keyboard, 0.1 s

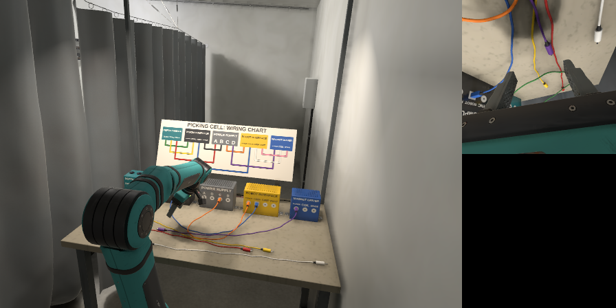R -216 619 1119, -46 87 17, -34 0 -94, 74. Base. Camera 721, 1 31 95, 100 -3 0

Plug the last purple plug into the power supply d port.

> a2
